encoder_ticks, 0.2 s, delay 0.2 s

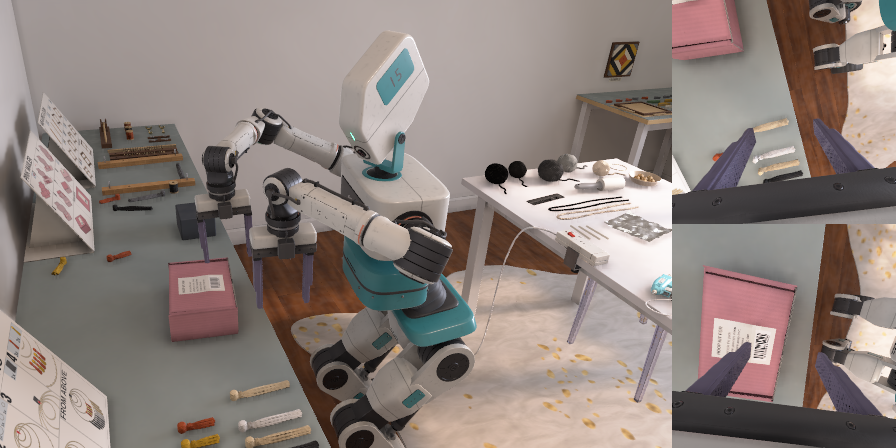R joints 117 11 -102 77 -61 91 -28, 466 -18 153, -5 0 -100, -100 -3 5, 98. L joints 141 56 -115 110 121 -98 -41, 381 276 202, 0 0 -100, -100 0 0, 88. Torso joints 194. Base. Camera 577 1277 907, -26 -85 -46, -96 27 4
3375,2170,889,2924,1357,3083,1725,98,3647,2689,736,3296,3420,928,1585,88,194,0,0,2048

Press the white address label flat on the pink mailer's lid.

3312,2142,853,2918,1330,3022,1761,98,3646,2690,736,3296,3420,929,1584,88,194,0,0,2048
